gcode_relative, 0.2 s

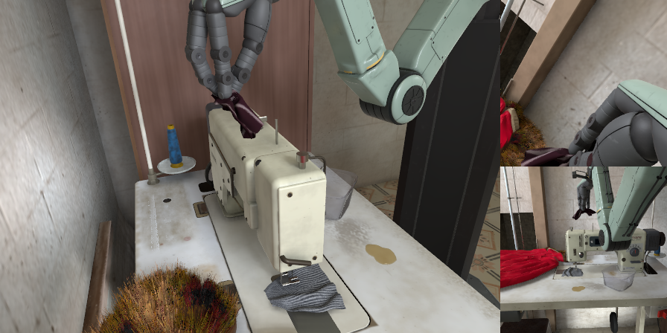R 626 -316 346, 22 -10 -97, 84 -48 24, 0, tips 19 44 150, 28 60 150, 6 60 149, -16 58 146. Camera 1022 -60 449, -78 -44 -44, -47 88 -5

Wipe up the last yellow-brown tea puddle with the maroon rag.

G91 G1 X-12.5 Y41.5 Z17.2 A-1.0 B-1.9 C3.5 S0.0
